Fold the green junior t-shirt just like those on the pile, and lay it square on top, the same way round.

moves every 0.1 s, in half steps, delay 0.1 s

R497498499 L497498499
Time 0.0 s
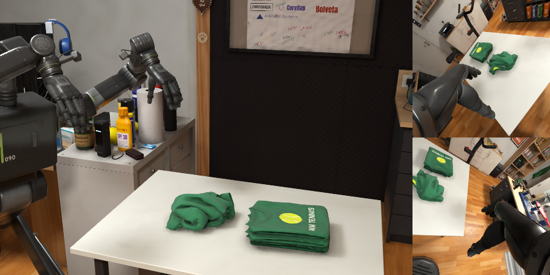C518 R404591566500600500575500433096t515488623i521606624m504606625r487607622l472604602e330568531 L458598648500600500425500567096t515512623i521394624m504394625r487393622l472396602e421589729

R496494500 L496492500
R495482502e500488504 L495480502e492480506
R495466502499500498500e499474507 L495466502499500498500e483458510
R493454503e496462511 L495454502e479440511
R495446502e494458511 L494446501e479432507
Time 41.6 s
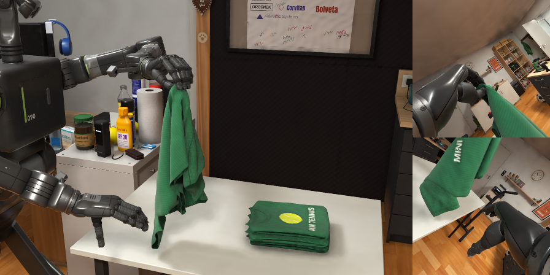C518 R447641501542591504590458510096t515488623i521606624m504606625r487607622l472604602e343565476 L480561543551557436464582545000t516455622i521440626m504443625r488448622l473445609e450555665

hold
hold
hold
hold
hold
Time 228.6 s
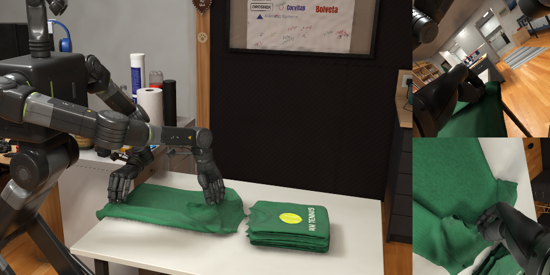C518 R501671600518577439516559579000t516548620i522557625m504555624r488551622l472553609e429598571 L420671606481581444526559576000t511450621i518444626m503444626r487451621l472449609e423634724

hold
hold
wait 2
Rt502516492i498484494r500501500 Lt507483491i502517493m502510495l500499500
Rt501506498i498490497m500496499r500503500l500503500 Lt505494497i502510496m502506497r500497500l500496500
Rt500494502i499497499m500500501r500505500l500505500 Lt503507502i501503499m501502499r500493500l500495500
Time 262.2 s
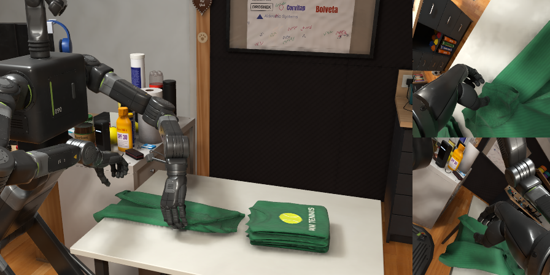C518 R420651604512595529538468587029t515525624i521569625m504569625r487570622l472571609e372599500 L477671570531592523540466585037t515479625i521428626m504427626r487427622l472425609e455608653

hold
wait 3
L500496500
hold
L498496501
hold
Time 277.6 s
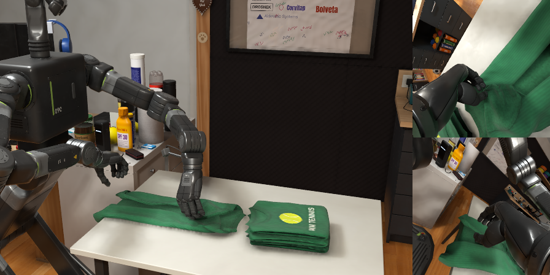C518 R420651604512595529538468587029t515525624i521569625m504569625r487570622l472571609e372599500 L489668578530593522540467585012t515467624i520439625m504440625r487440621l472438609e459604659

Lt500503500i501497501m500497500r500497500l500496500
L498494501t500508500i500492500m500492500r500492500l500492500
L496492500i500494500m500493500r500494500l500493500
L493484494m500495500
L493474490
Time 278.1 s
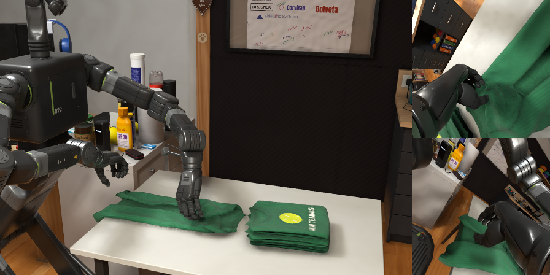C518 R420651604512595529538468587029t515525624i521569625m504569625r487570622l472571609e372599500 L488666578530593522540467585029t515475624i521431626m504431625r487431621l472428609e459603658

L492466491
L490462498
L489460505
L488458507
L484458509e512478512
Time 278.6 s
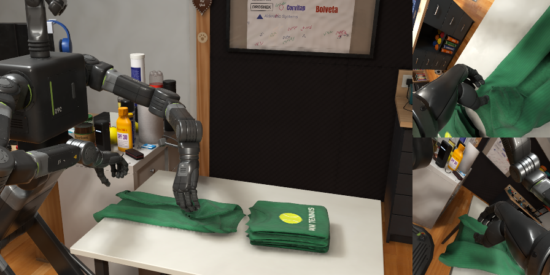C518 R420651604512595529538468587029t515525624i521569625m504569625r487570622l472571609e372599500 L486658577531593521540467585030t515475624i521431626m504431625r487431621l472428609e460601658

L482460508
L482464508
L482468508
L487478506
hold
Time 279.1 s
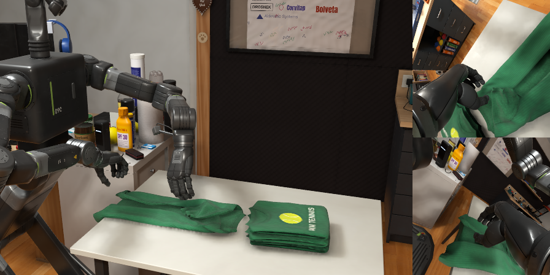C518 R420651604512595529538468587029t515525624i521569625m504569625r487570622l472571609e372599500 L482649578531593521540467585030t515475624i521431626m504431625r487431621l472428609e463596662

hold
hold
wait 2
L500498504
L501498506
hold
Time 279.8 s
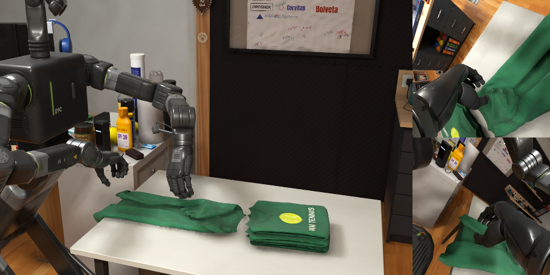C518 R420651604512595529538468587029t515525624i521569625m504569625r487570622l472571609e372599500 L482648578530593522540467585030t515475624i521431626m504431625r487431621l472428609e463596662

hold
hold
R504498498502506499500t500499500i500501500m500501500r500501500l500501500 L501498508494492501500t500501500i500499500m500499500r500499500
R510498493504514498500t500498500i500502500m500502500r500502500l500502500 L505498515490484502500t500502500i500498500r500498500l500499500
R513498490505518498500 L504496520486480504500m500499500
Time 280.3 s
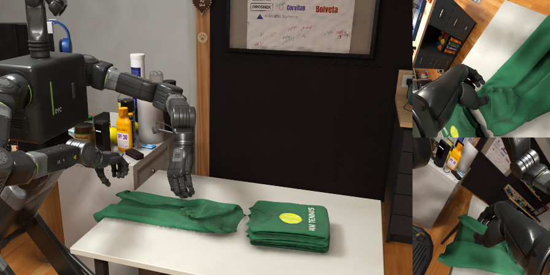C518 R420651604513595530541468585030t514524624i521570625m504570625r487570622l472572609e372599500 L482648579529593520537469588031t515476624i521431626m504430625r487430621l472428609e463596664

R513498490505516498500t501498500l500502500 L504496520485480505500t500502500i500498500m500498500r500498500l500498500
R513498490505516496500m500501500r500501500 L506498519485480505500
R513498490507518495500t500498500i500501500m500501500r500501500 L508498518486480504500
R513496490507518497500m500501500 L506498519486478502500t500501500i500499500
R515498489507518497500i500502500m500502500r500502500l500502500 L506498519484478503500t500502500i500499500m500499500r500499500l500498500
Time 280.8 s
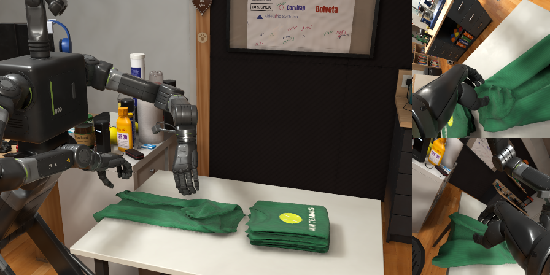C518 R425650600521592533554461575035t515522624i521572625m504572625r487572622l472574609e363604500 L484648584522597512519484597035t515478624i521428626m504428625r487428621l472426609e463601676

R515498489505518498500 L507498521484478503500i500499500
R515498489507520497500t500498500i500502500m500502500 L507498521485478505500t500502500i500498500m500498500r500498500
R515496489507520497500 L507496521484478503500
R514498487507520497500t500498500i500501500m500501500r500502500l501502500 L505498522484478503500t500502500i500498500m500498500r500498500l501498500
R516498486507520495500i500501500 L508498523482476504500e493512543
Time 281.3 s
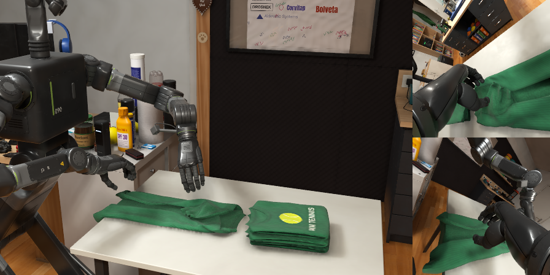C518 R429650597528590534564456563039t515520624i521574625m504574625r487574622l472576609e357609501 L486648588518598503501497600039t515480624i521426626m504426626r487426621l472424609e462604685

R516498486507522495500t500498500i500502500m500502500l500502500 L508500523483474505500t500502500i500499500m500498500r500498500l500498500
R517498488507522497500 L508500523483476505500
R517498488507522497500t500498500i500502500m500502500r500502500l500502500 L506498524482476504500t500502500i500498500m500498500r501498500l500498500
R519498487507522497500 L508498523482474504500
R517498488507522497500t500498500i500502500m500502500r500502500l500502500 L508498523482474504500t501502500i500498500r500498500l500498500
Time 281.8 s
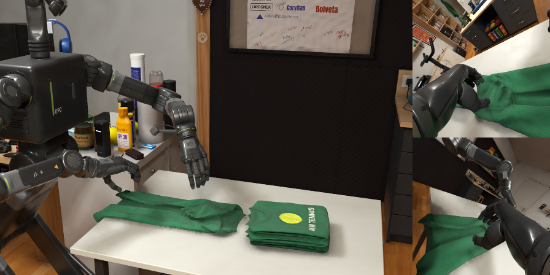C518 R434650593538586534573450546044t515518624i521576625m504577625r487577622l472579609e349617505 L488648593515598491478513597044t514483624i521424626m504423626r488423621l472421609e459609696

R517498488509522496500i500501500 L508500523482474504500m500499500
R518498486508524494500t500498500i500502500r500502500l500502500 L506500524480474504500t500502500i500498500m500498500r500498500l500499500
R518498486507524495500l500501500 L506500524480474504500r500499500l500499500
R519498487507522497500t500498500m500502500r500502500l500501500 L508500523482474504500t500502500i500498500m500498500r500498500l500498500
R519498487507522497500l500501500 L508500523485474505500r500499500
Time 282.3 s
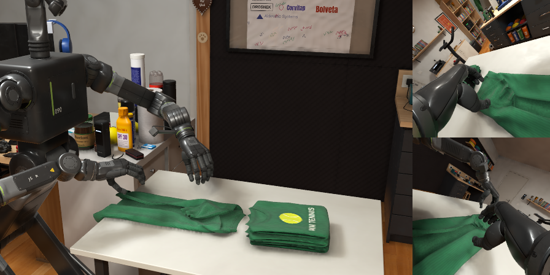C518 R440649589548582531579444525049t514515624i521579625m504579625r487580622l472581609e341628513 L490648599515596476453528584049t515485624i521421626m504421626r488421621l472419609e452617707

R518498486507522497500t501498500i500502500r500502500l500502500 L507500521483476505500t500502500i500498500m500499500r500498500l500498500
R516498486507520497500 L507500521482476504500i500499500r500499500
R517498488507520497500t500498500m500501500l500502500 L507500521484476503500t500502500i500499500m500498500r500498500l500499500
R517498488507520497500l500501500 L506500519484476503500t500501500r500499500
R517498488507520497500i500502500m500502500r500501500l500501500 L506500519484478503500t500501500i500498500r500498500l500499500
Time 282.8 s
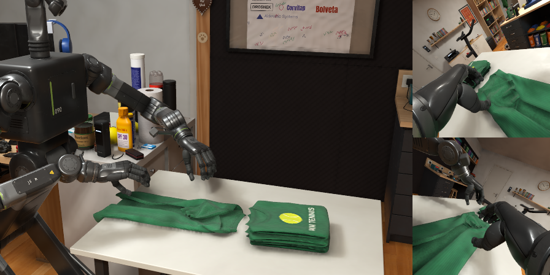C518 R444649586555579528581441507053t515513624i521581625m504580625r487581622l472584609e338634520 L492648603518592466437537568053t515487624i521419626m504419626r487418621l472417609e446622711

R515498489505520496500e492526536 L505500517485478505500t500501500r500499500
R515498489505520496500t500498500m500502500r500502500l500501500e493526538 L505500517485478505500t500502500m500499500r500499500l500498500
R515498489507518497500e494526540 L505502517486478504500r500499500
R515498489507518497500i500501500r500502500l500501500 L505502517486480502500i500499500m500498500
R515498489505518498500 L506500515486480502500t500501500r500499500
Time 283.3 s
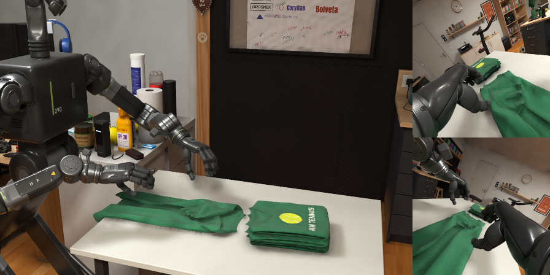C518 R449649582562575522578439488057t515511624i521583625m504583625r487583622l472585609e335643532 L494648608523587457423543547057t515489624i521418626m504417626r487417621l472414609e436631713

R515498489505516498500t500499500i500502500m500502500l500502500 L506500515486480504500t500501500i500498500r500498500l500499500
R515498489505516498500r500501500 L505500515486480504500t500501500
R514498492505516498500 L504500514488482503500r500499500
R508498494504510498500 L504500509492488501500
hold
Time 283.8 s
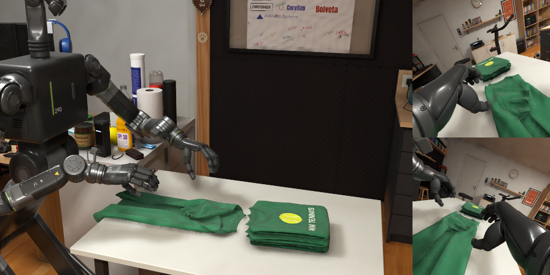C518 R452648580566573517575438475060t515510624i521584625m504585625r487585622l472587609e335648541 L495648612528583451416545529059t515490624i521416626m504416626r487415621l472413609e429637713

R502500499
hold
hold
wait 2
R501500497 L500500496
hold
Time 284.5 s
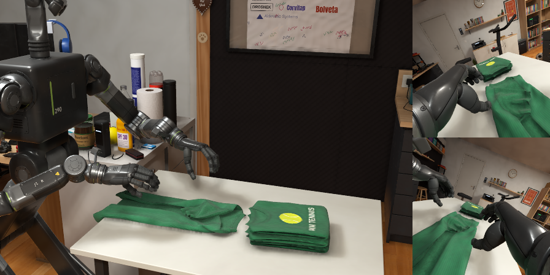C518 R453648580566573517575438475060t515510624i521584625m504585625r487585622l472587609e335648541 L495648612528582451416546528059t515490624i521416626m504416626r487415621l472413609e428638712

hold
hold
hold
Le476524480
Le454544461
L499500498e447550449
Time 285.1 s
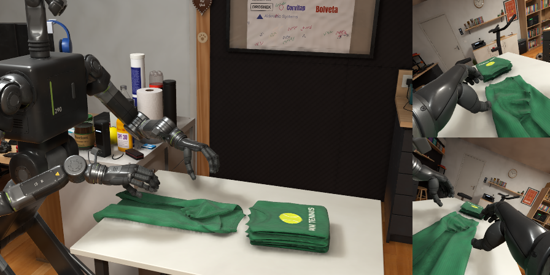C518 R453648579566573517575438475060t515510624i521584625m504585625r487585622l472587609e335648541 L495648611528583451416546529059t515490624i521416626m504416626r487415621l472413609e424642708

Le447544445
Le447540440
Le447536434
Le447532429
Le453524433
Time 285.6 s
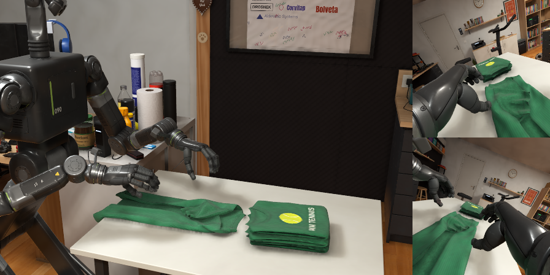C518 R453648579566573517575438475060t515510624i521584625m504585625r487585622l472587609e335648541 L495648611528583451416546529059t515490624i521416626m504416626r487415621l472413609e413651696

hold
Le491504484
hold
hold
hold
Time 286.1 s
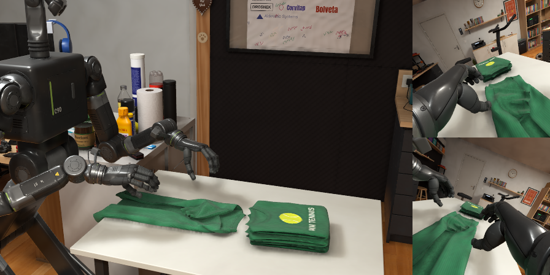C518 R453648579566573517575438475060t515510624i521584625m504585625r487585622l472587609e335648541 L495649611528583451416546528059t515490624i521416626m504416626r487415621l472413609e407654687

hold
B494499500
B483498500
B470497500
B459495500
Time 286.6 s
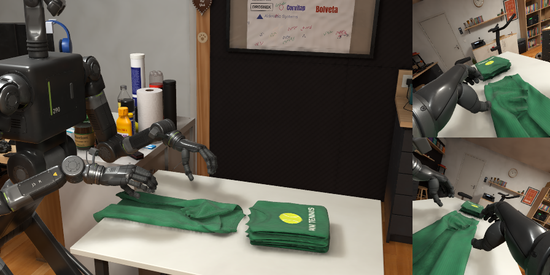C518 R449649580566573517575439475060t515510624i521584625m504585625r487585622l472587609e332648542 L492649612528583451415545529059t515490624i521416626m504416626r487415621l472413609e404654688

B450494500
B445493500
B445493500
B446494501
B451495501
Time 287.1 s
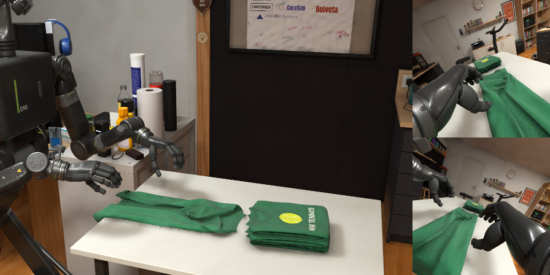C518 R417648587566573517575438475060t515510624i521584625m504585625r487585622l472587609e300648549 L460648619528583451416546528059t515490624i521416626m504416626r487415621l472413609e371654694

B459495500
B469496500
B481498500
hold
hold
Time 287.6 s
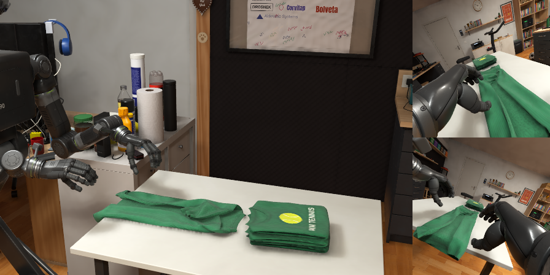C518 R402648590566573517574438475060t515510624i521584625m504585625r487585622l472587609e286648552 L445648622529582451416546528059t515490624i521416626m504416626r487415621l472413609e358654697

hold
hold
hold
hold
hold
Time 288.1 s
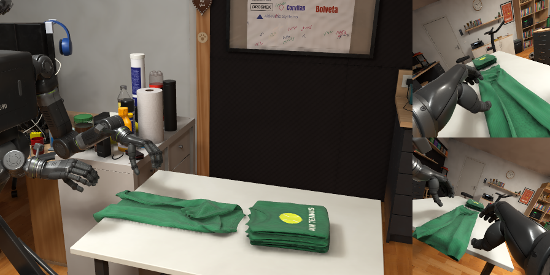C518 R403648590566573517575438475060t515510624i521584625m504585625r487585622l472587609e286648552 L446648622528583451416546528059t515490624i521416626m504416626r487415621l472413609e358654697

hold
hold
R501502502
R500508511500494500500e494504511
R498518525499488498500e486508528
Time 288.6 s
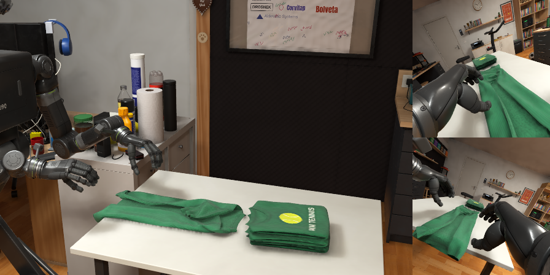C518 R403649591566573518575438476060t515510624i521584625m504585625r487585622l472587609e285648553 L446648622528583451416546528059t515490624i521416626m504416626r487415621l472413609e358654697

R496528537498484496500e476512545
R493536543497480493500e467514560
R490538546499480487500e461514574
R485536540499486483500e454510584
R482532528499496478500e452502589
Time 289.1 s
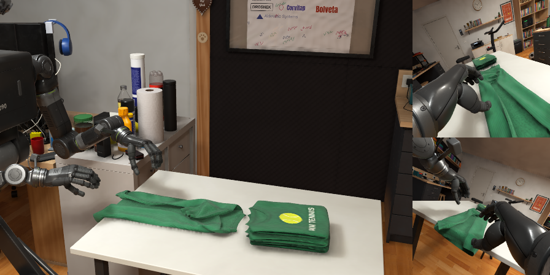C518 R401658602568568527572432489060t515510624i521584625m504585625r487585622l472587609e276652569 L446649622528583451416546528059t515490624i521416626m504416626r487415621l472413609e358654697

R480530513498504475500e453496591
R476528500498512477500
R474526485496520480500
R474524481495522485500e470484566
R479520483495520489500e479488546
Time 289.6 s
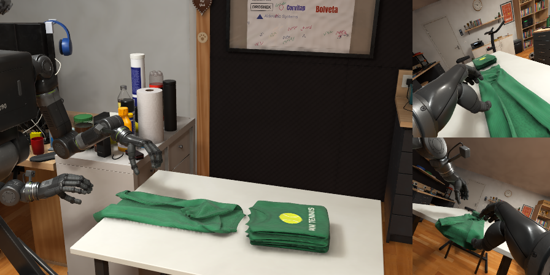C518 R395664601582555518557419485060t515510624i521584625m504585625r487585622l472587609e267650587 L446648622528583451416546528059t515490624i521416626m504416626r487415621l472413609e358654697

R488512488496514495500e488492527
R497506493e495496513
Re500498504
hold
hold
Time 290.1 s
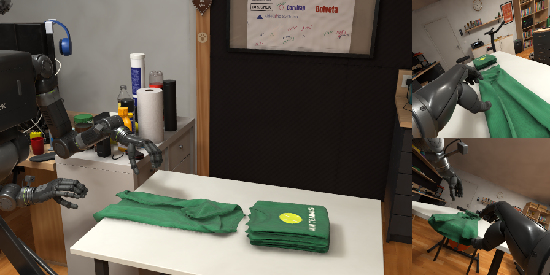C518 R393666599585552510553417482060t515510624i521584625m504585625r487585622l472587609e264648594 L446648622528582451416546528059t515490624i521416626m504416626r487415621l472413609e358654697

L479500516498500495500e477504532
L455502531496500486500e447506554
R500498500 L442506541495500483500
L441506539493500484500
L440510537492502482500
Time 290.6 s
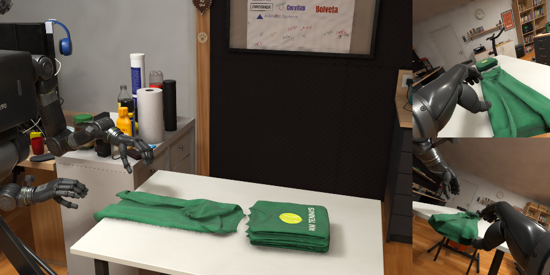C518 R393666599585552510553417482060t515510624i521584625m504585625r487585622l472587609e264648594 L437649629536578449420554527059t515490624i521416626m504416626r487415621l472413609e348655706

L441512535494502481500
L442514532494500481500
L443518529493500479500
L443524525493500479500
L447530519493500479500
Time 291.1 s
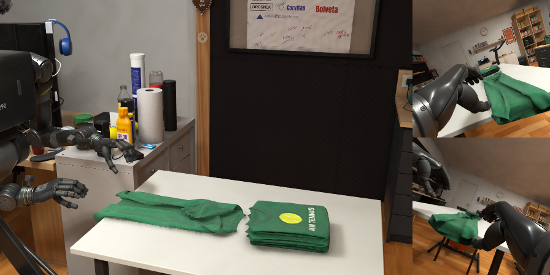C518 R393666599585552510553417482060t515510624i521584625m504585625r487585622l472587609e264648593 L421652637549567444432570523059t515490624i521416626m504416626r487415621l472413609e325652718

R502500499 L452542515494500481500
L458550514493500484500
L464556512493502484500
L469552509495502485500
L480532504498500490500
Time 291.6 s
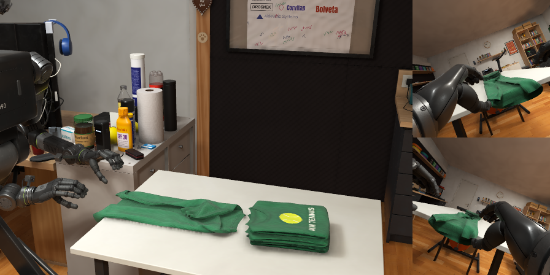C518 R393666599585552510553417482060t515510624i521584625m504585625r487585622l472587609e264648593 L410664641559554440445581519059t515490624i521416626m504416626r487415621l472413609e309646721

L494512501
hold
hold
hold
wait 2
L504500498
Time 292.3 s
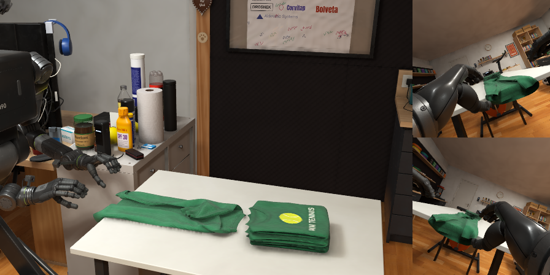C518 R393666599585552510553417482060t515510624i521584625m504585625r487585622l472587609e264648594 L408666642561552440447583518059t515490624i521416626m504416626r487415621l472413609e307646721

hold
hold
hold
R502504499500500496500t500498500i500502500m500501500r500502500l501501500 L501502497499500498500t500502500i500498500m500498500r500498500l501498500
R502508499499500492500t500497500m500502500 L501504497498500495500t500503500m500497500
R502512499497500493500t500496500i500503500m500503500r500503500l500502500 L501506497497500493500t500504500i500497500m500496500r500497500l500498500
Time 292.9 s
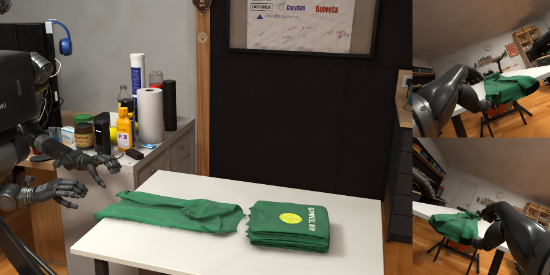C518 R393666599585551510552417482060t515510624i521585625m504585625r487585622l472588609e264648593 L408667642561551440448583518060t515491624i521415626m504416626r487415621l472412609e307646721

R502512499497502493500t500498500 L501508497498498490500
R504514498496502491500t500496500i500503500m501503500r500503500l500503499 L503510497498498490500t500503500i500497500m500497500r500497500l500497499
R506514499496500491500t500498500l500501499 L505510496498498490500i500497500
R506516499496500491500t500496500i500504500m500504500r500504500l500504499 L507512495496500491500t500504500i500496500m500496500r500496500l500495498
R508518499496502491500t500498500i499502500m500502500r500502500l500503499 L507514495496500491500t500503500l500498499
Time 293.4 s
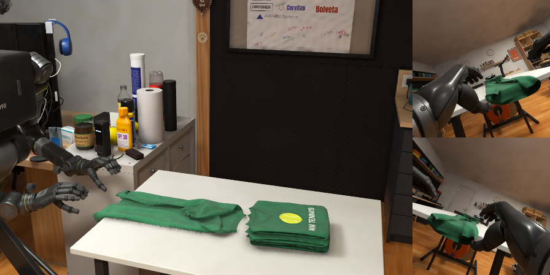C518 R394670599590544508544412485070t515504624i522589625m504589625r487590622l473589609e267649592 L409669641566544439455588515070t515496624i521410626m503411626r487410621l473408608e308648717

R511520500495502489500t500495500i499504500m500504500r500504500l500506498 L507516495498500490500t500505500i500496500m501496500r500496500l500496498
R513520499495502489500t500498500i500501500m500502500r500502500l500503499 L508516492497498488500t500503500
R513520499497500488500t500495500i500505500m500505500r500505500l500505498 L511518491497498488500t500504500i500496500m500496500r500496500l499494498
R514522498498500490500t500498500i500502500m500502500r500502500l500502499 L511518491497498488500l499494498
R517522499496502491500t500495500i500505500m500505500r500505500l500504498 L513518490498500490500t500504500i500496500m500496500r500495500l499494497
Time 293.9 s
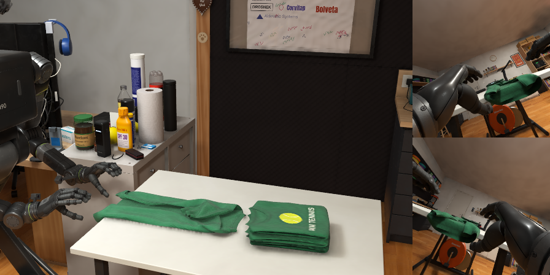C518 R397675599594534505535407488081t515499624i521595626m504595625r487595622l473596607e274652592 L411673640571535439465593512082t515502624i521404626m504405626r487404622l473406607e312650712

R519522498496502491500t500498500i500502500m500502500r500502500l500502499 L515520489498500490500r500497500
R526524495497500493500t500497500i500503500m500503500r500503499l500503499 L524522485t500502500m500497500r500498500
R541522493 L533522481498498496500l500500501
R552520490 L546520475
R559516489 L553518472l500499500
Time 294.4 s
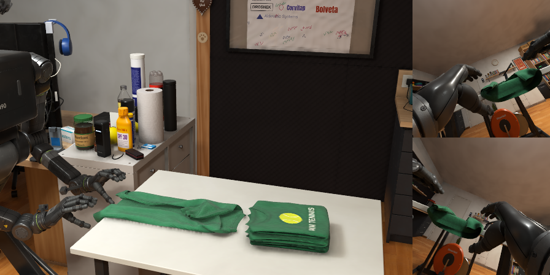C518 R403680598596528504529405490089t514495624i521599625m504599625r487599621l473599605e283655592 L416678636573529438471595510090t515505624i521401626m504401626r487401622l472401605e319653708

R559512489 L552512470
R556506493 L546506471l500498499
R553502496 L544500470
R547500497 L540500472
R530500498 L524500481
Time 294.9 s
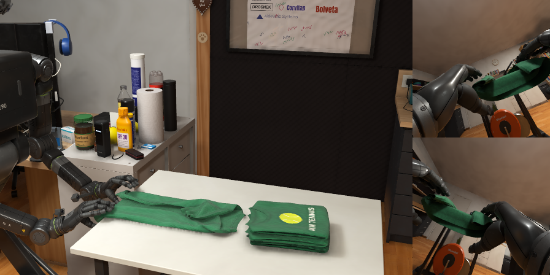C518 R419683596596529504529405490090t514494624i521599626m504599625r487600621l473599605e300657590 L429680628574529439471595509090t514505624i521401626m504400626r487401622l472400605e333657698

R513500499 L509500492
hold
hold
hold
hold
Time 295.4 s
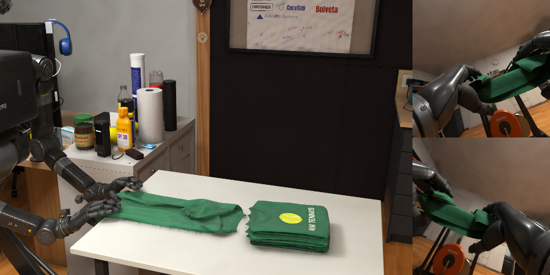C518 R421683596596529504529405490090t514494624i521599626m504599625r487600621l473599605e301657590 L432681627574529439471595510090t514505624i521401626m504400626r487401622l472400605e334657698

R501500497
L500502500
R501500497
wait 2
R500494500t501501500i500499500r501499500l499500500 L500492500t501497501l500501500
R500490500t501502500i500498500m500498500r501498500l499499500 L500488500t501492502i499503501m500501500r500502500l500502501
R498488501t500505501 L498488501t500499500i500499500m500499500
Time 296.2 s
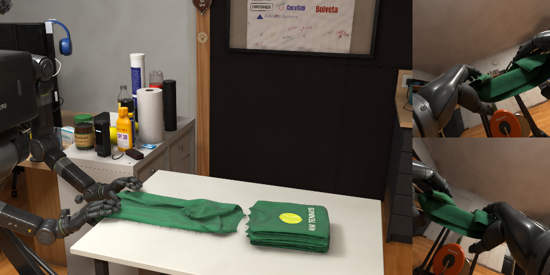C518 R421683596596529504529405490089t515495624i521599626m504599625r487599621l473598606e301657590 L431680627574529439471595510089t515505625i521401626m504400626r487401622l472401605e333657698

R496488500t500503500i500499500m500498500r500497500l500499500 L498490501t500496500i500502500m500501500r500504500l500503502
R494490501t500503500r500495500l500499501 L495492502t500503499i500499499m500502500r500502500l500499500
R490492502t500509501i500496501m500498500r500495500 L491494504t500499499i500502499m500504499r500504500l500503501
R489494505t500503500i500496500m500495500 L486498504t500499499i500503499m500504499l500503501
R486492504t500503500m500495500r500496501l500498501 L486496504t500497500i500505500m500505500r500505500l500502501
